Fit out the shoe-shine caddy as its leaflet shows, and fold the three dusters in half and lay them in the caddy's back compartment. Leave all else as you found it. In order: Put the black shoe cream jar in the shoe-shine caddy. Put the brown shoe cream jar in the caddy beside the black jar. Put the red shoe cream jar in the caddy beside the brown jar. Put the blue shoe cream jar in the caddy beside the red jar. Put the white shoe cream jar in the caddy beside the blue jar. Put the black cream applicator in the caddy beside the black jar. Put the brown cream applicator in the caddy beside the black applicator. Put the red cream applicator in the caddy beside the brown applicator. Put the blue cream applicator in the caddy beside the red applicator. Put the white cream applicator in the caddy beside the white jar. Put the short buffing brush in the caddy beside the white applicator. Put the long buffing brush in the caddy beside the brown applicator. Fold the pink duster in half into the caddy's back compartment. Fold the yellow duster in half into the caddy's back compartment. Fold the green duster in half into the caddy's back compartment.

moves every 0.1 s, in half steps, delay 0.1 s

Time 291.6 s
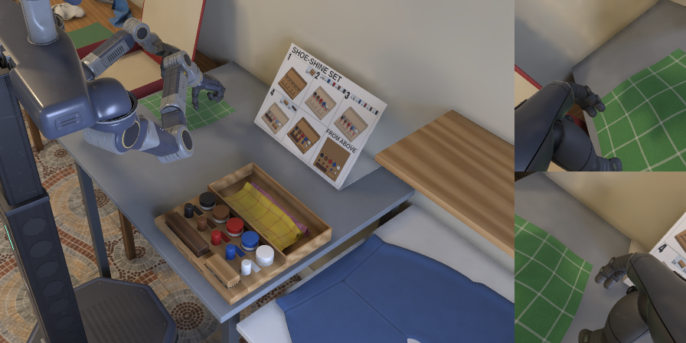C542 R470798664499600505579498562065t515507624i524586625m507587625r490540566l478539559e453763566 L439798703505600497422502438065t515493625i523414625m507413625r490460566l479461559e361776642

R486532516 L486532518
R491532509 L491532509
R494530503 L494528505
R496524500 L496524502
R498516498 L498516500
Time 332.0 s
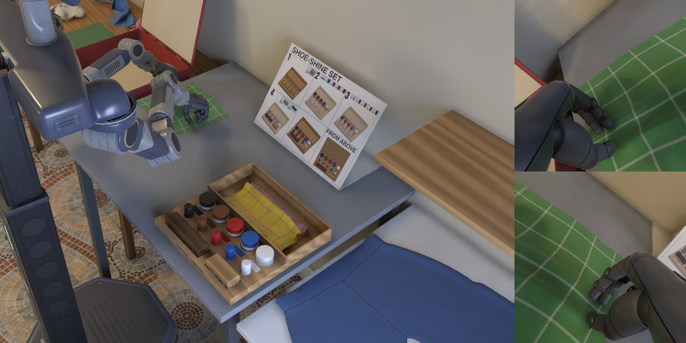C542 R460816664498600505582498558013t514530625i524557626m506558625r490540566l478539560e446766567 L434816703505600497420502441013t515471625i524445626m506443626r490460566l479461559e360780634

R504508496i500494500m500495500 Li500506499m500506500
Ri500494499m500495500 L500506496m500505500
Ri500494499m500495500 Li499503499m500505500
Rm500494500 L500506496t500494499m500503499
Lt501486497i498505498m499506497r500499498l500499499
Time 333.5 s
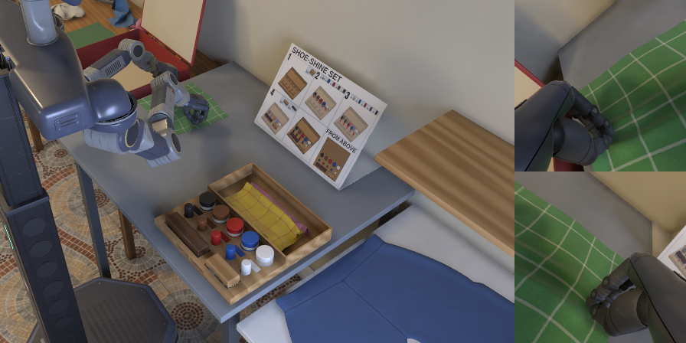C542 R460817664499600505582498558000t515541622i524546624m505545623r490540560l479539554e446766567 L435817703505600497419503441000t515462623i523456624m505451625r490460559l479460553e360781633

Rm500494497 Lr499499498l500499499
Rt502516494l500501499
Rm499494497r499501499l500501499 Lr500499499l500499499
R500506498t501517493m498494497 Lr500498499
Rr499501499l500501499
Rr500502499
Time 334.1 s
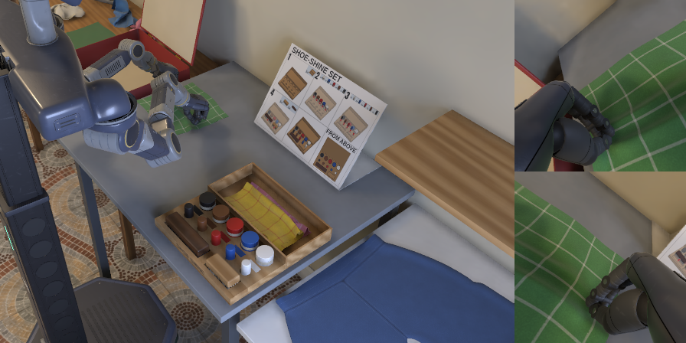C542 R460817664499600505582498558000t516542623i524546624m507543623r490541557l478541551e446766566 L435817703505600497419503441000t515462623i523456624m505451625r490457556l478458551e360781634

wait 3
R500502498t501515494i496492496m499496497r500500501l500500501 L496504498t502483494i497506498m500510495r500500501l500500501
R500496496t500508498i498498499m499501500r500498503l500500503 L496498498t501490497i499500500m501504497r500501502l500500503
R500484496t499500501i499506501m500508502r500499505l501498507 L494488499t501497500i501494501m501497499r500502505l501502507
R497474494t499496501i501509501m501511502r500498505l501498504 L492478499t500500501i501490502m501494500r500502508l501502504
R497474494502500500500t499496501i501507501m501509502r500499504 L494476497i500496500m501495500l500501503
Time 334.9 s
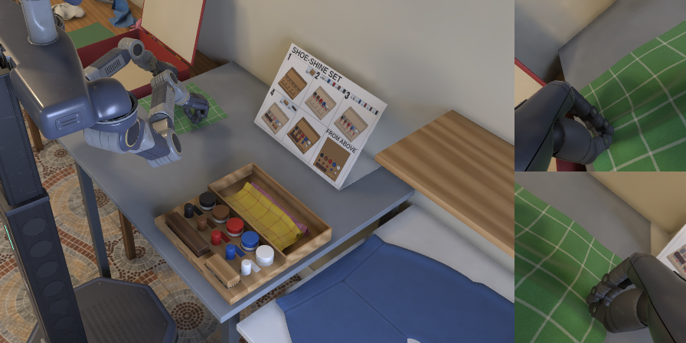C542 R460815664499600505582498558000t516543623i524551625m506547624r490541560l478540555e446766566 L434815704505600497420502441000t515461624i523453625m506449625r490459560l478460555e360781634

R497484494i500503500m500507502r500500502l500500502 L498482496i500497500r500501505l500500502
R500492496r500500502l500500503 Li501494500m500499500r500500502
Rm499501500r500500502l500500502 L500496498i500497500
Rr500500502l500500502 Li501494500l500500501
Rr500500502
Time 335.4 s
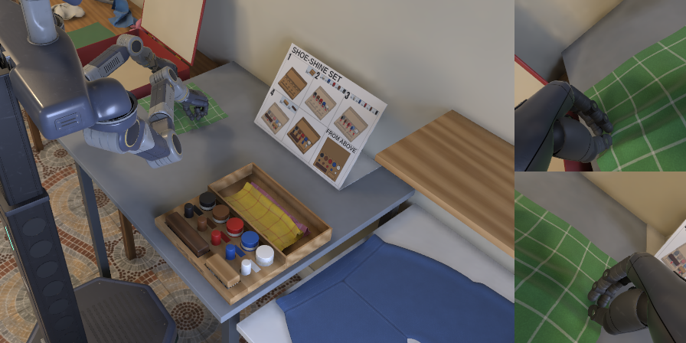C542 R460812663499600505582498558002t515538624i524556626m506556625r490541564l478539559e446767566 L434812704505600497420502441000t514462625i523449625m506444625r490460566l478460558e360780634

Rt500495500i500504500m500504500 Lt501503500i501493500m500497500
Rt500487500i500513500m500513500 Lt501512500i500487500m500488500
Rt500482500i499516500m500518500l501500500 Lt500518500i500484500m500482500l501501501
Ri500514500 Li500485500
Ri500508500 Lt500509500
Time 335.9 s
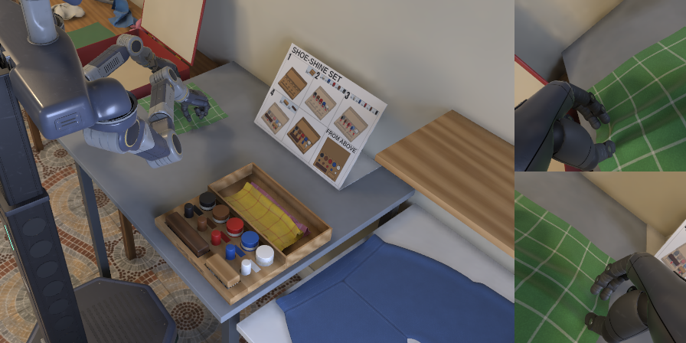C542 R460812663499600505582498558024t515528624i524566626m506567625r490541566l478539560e446767566 L434812703505600497420502441022t515472625i524435625m506434625r490459566l478460559e360780634

hold
hold
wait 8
R500500498 L500500498
R500504498 L500504498
R498508498 L500508498
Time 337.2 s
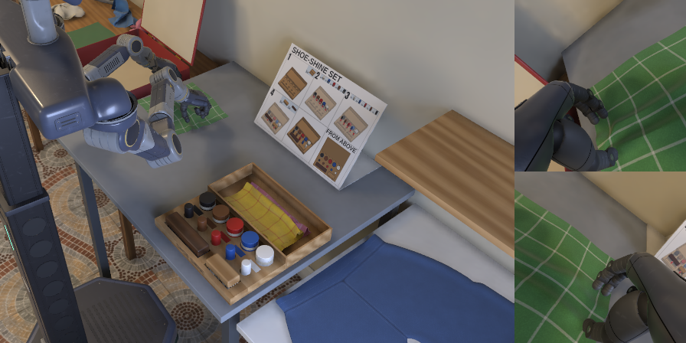C542 R460812663499600505582498558040t515520624i524574626m506574625r490541566l479539560e446767566 L434813704505600497420502441040t515481625i524426625m506426625r490459566l479461559e360780634

R498512496 L500512496
R500514496 L500514496
R500514496 L500514496
R500510498 L500510498
R500506498 L500506498
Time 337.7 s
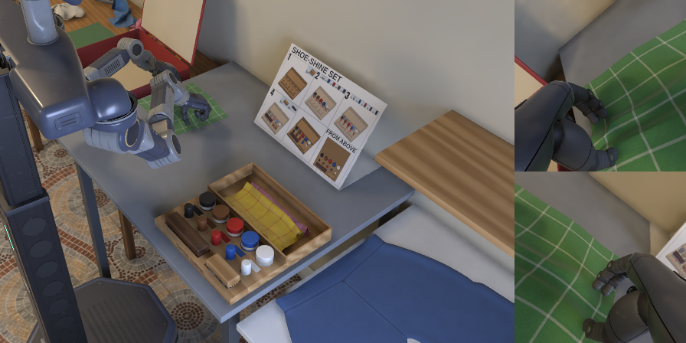C542 R460816663499600505582498558040t515520624i524574626m506574625r490541566l479539560e446767565 L434816703505600497420502441040t515481625i524426625m506426625r490459566l479461559e360781633

R500502498
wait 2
L500506498
R500504498
Lt499499499
R500506498t500500501 L498508496
hold
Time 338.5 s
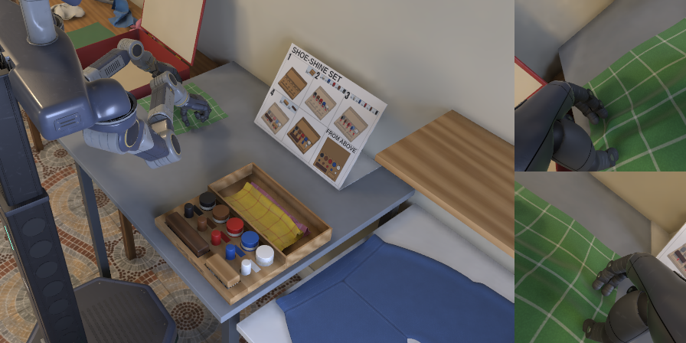C542 R460817663499600506582498558040t515519624i524574626m506574625r490541566l479539560e446767566 L434817704505600497420502441040t515481624i524426625m506426625r490459566l479461559e360781633

Rm501501500 L500508498
L500508498
R500506496500500498500 Lt500497500i500501500m500501500
Rt501499500m499500500 Lt500493500i500503500m500503500r500500498l500500498
Lt500491499i500504499m500504499r500500497
R500508496 Ll501500497
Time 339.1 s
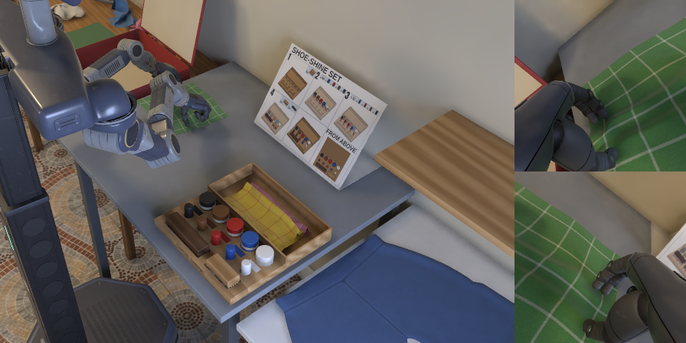C542 R459816663499600506582498558040t514520625i524574626m507575625r490541566l479539560e445767566 L434817704505600497420502441040t515481624i524427625m506426625r490459565l479461559e360781633

Rt501499500 Lt500493499i500501500r500500497
Lt500495500r500500497l501499498
R502508498t502498500 L502508500500500500500t500497500i500499501m500499501l500499498
Lr500499498
Lt500497500r500499500
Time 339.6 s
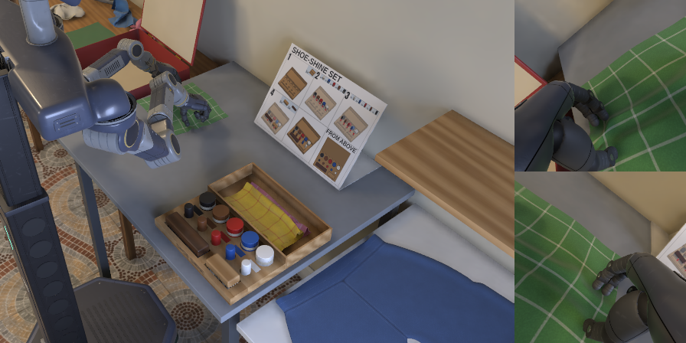C542 R459816663499600506582498558040t515520624i524574626m506575625r490541566l479539560e445767566 L433817703504600497420501440036t515480624i524429625m506429624r490460561l479460555e360781633

L500508498t500498500r500500502l500500501
Rt501504500i500494500m500495500 Lt500493500i500502500m500501500l500500502
L500506498t501485498i499506499m500505499r499500500l500500501
R500506496t500505500i500494500m500495500 Lt501477495i499509498m500508498r500499498l500499498
Ri500494500m500495500 Lt502477494i499509498m500509497r500500497
Rt501505500i500494500m500495500 Lt501482495i499507498m500507498r500499497
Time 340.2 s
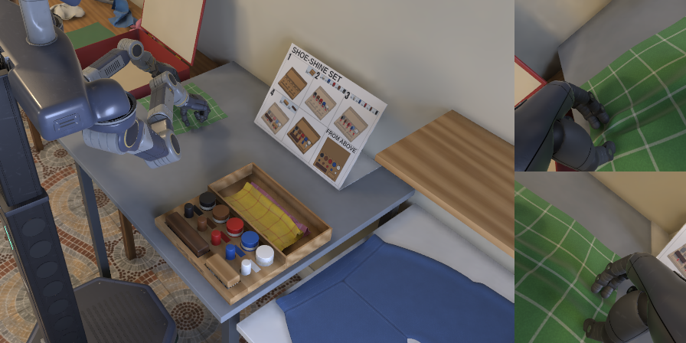C542 R459817663499600505581498558034t514520624i524568626m506570625r490541566l479539560e445767566 L433817703504600496420501440017t516467622i523436624m506435623r490459561l478459555e360781633

Rt501500500i500494500m500495500 Lt501491498i500505499m500506499r500499497l500499498
Rt501501500i500494500m500495500 L500502496i500505499m500505499l500499498
Ri500493500m500495500 L498504496t500496499i500505499r500499498l500499498
Ri499493500m500495500 Lt500495498i499506499m500505499
Ri499492499m500495500 L500506496i499507499r499499499
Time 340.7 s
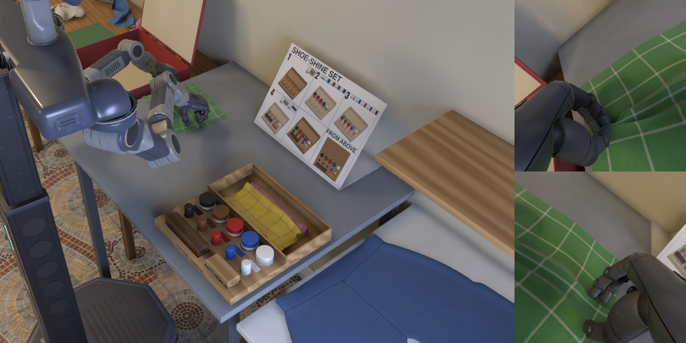C542 R460816663499600506582498558027t514519625i524560626m506562625r490541566l479539560e446767566 L434817704505600497420502441000t517455619i523440623m506442622r490458557l478458552e360781633

Ri500493499m500495500 L500508496t500495499
R500508496i500493499m500495500 Lt500493498i500508498m499505499
Rm500494500
Ri499494499m500494500 Lt500492497i499508498m499506499
Ri499498499m500494499 Lt500491497
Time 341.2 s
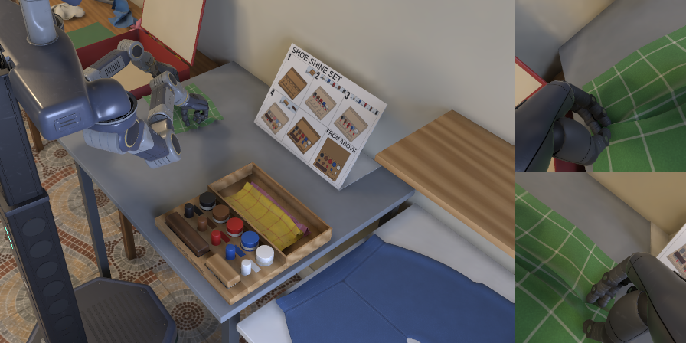C542 R460816664499600506582497558021t514519625i524553626m506556626r490541566l479539560e445767566 L434817704505600497420503440000t518456620i523441624m506444623r489457556l478458551e360781633

Rt501509499i499496499m500497498 Li499508498
Rt501517497i498493497m500493496r500500498l500500498 Li499509498m500506498
Rt502525494i497490496m499492495r500500497 Lt500490496i499509497
Rt502524494i497490496m499492496l501500497 L497510494t500489496i499510497m500507497
Rt502518495m500494498r500500497
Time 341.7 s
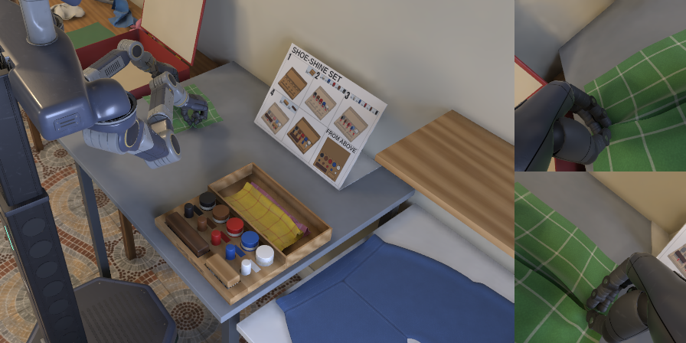C542 R459817663499600506582497558000t515531623i522545624m505548622r490541563l479539558e445767566 L434817704505600498420503441000t518456621i523442625m506445624r489457556l478458551e360781633

R502506496i498492496m500493497r500500497l501500498 L497508494
Rt502519494m500492497l500500498 Li498510496
Rt502520494m499491497r500500497l500500498 Lt499488495m500507497
Rl500500498 L500510496
Rt501521493m498491496r500501497l500501498
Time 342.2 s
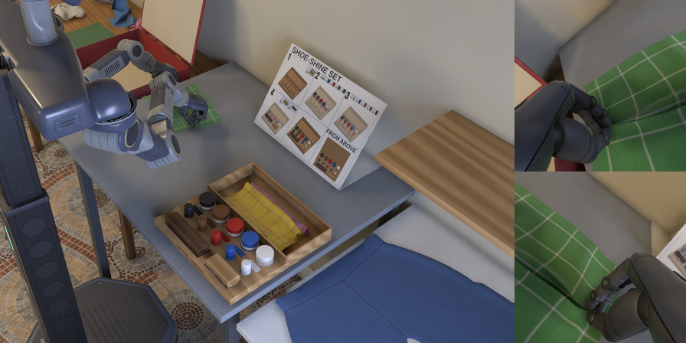C542 R459817663499600506581497558000t516532624i524543623m507546624r490540560l479539555e445767566 L434817704505600497420503441000t518456621i523442625m506445623r489457556l478458551e360781633

R502508498l500501498
Ri497495498l500501498
Rt502521493m501492496r499501498
Rl500501499 L498508496
R504506496r499501499l500501499
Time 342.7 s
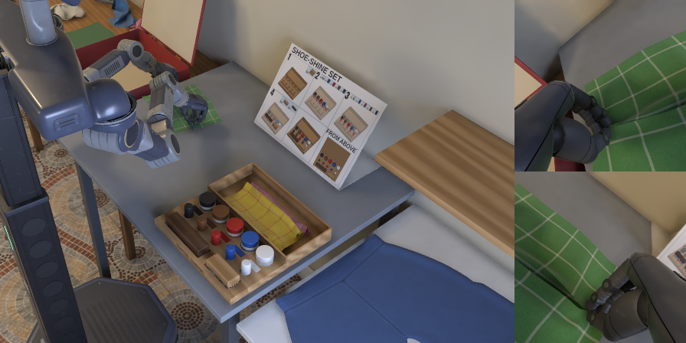C542 R459817663499600506581497558000t515532624i523541622m505545624r490542557l479541552e445767566 L434817704505600497420503441000t518456621i523442625m507445624r489457556l478458551e360781633

Rr500501499
R502508496500500500500
Rr500501500
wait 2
R502506496
R502504496 L500506496
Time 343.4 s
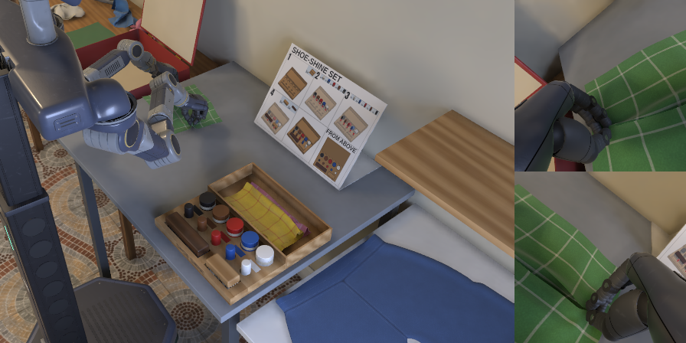C542 R459817663499600506581497558000t516532624i523541622m507545624r490543556l478542551e445767566 L434817704505600497420502441000t518456621i523442625m507445624r489457556l478458551e360781633

R502500496 L500502496
R502496496 L500498496
R502492498 L498492496
R502486498 L498486496
R500482496t501520493 L500482498
R500482496 L500480498
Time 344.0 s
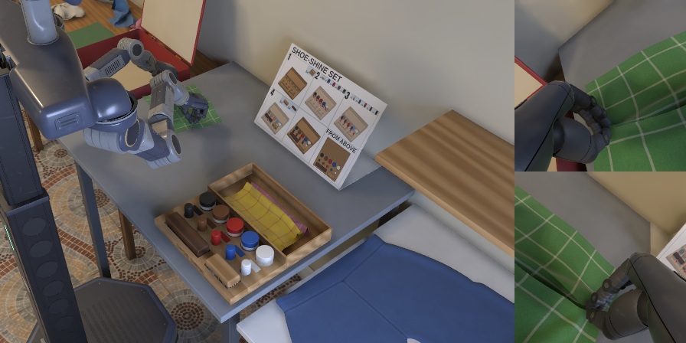C542 R460815663499600506581498558000t516534624i523542623m507545625r490543556l478542551e446767566 L434816703504600496420501441000t518456621i523442625m507445624r489457556l478458551e360781633

R500482496 L500480498
R500480498 L500480498
R500480498 L500480498
R500482498 L500482498
R500482498 L500482496
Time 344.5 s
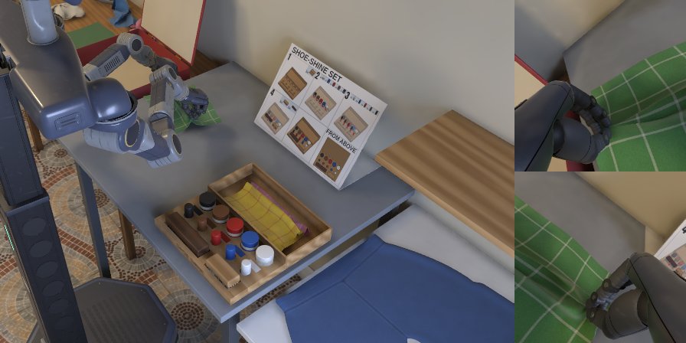C542 R460811663499600506581497558000t517535624i523542623m507545625r490543556l478542551e446767566 L434811704504600497420502440000t518456621i523442625m507445624r489457556l478458551e360780635

R500482496 L500482496
R500482496 L500482498
R500484496 L500482498
R500486498 L500486498
R500490498 L500490498
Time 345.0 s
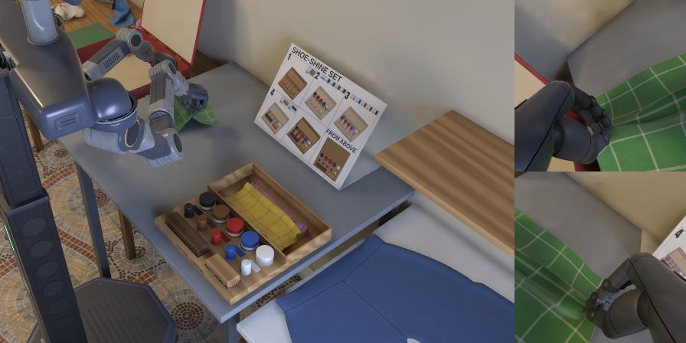C542 R460806663499600506581497558000t517535624i523543623m507545625r490543556l478542551e447766566 L434806704504600497420502441000t518456621i523442625m507445624r489457556l478458551e360779636

R498492498 L500492498
R500494496 L498494496
R500496496 L498496496
hold
hold
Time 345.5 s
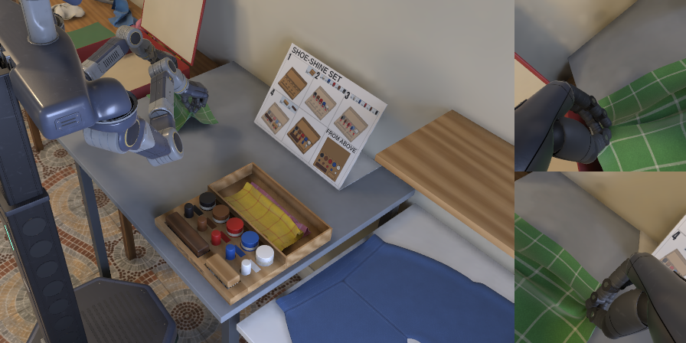C542 R460804663499600506581497558000t517536624i523543623m507545625r490543556l478542551e447766566 L434805704504600497420502440000t518456621i523442625m507445624r489457556l478458551e360779637

hold
R500498498 L500498498
R500496498 L500496498
R500492496 L500492498
R500490496 L500488496
R500486496 L500486496
R500482498 L500484498
R500480498 L500480498
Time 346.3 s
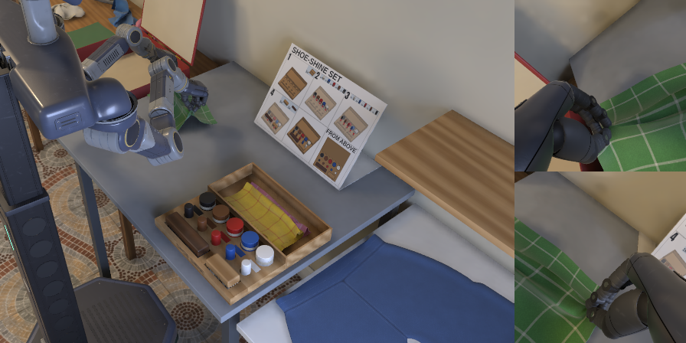C542 R460803663499600506581498558000t517536624i523543623m507545625r490543556l478542551e447765567 L434803704505600497420502440000t518456621i523442625m507445624r489457556l478458551e361779637

R500478498 L500476498
R500474496 L500472496
R500472496 L500470496
R500470496 L500470496
R501470494 L499470494
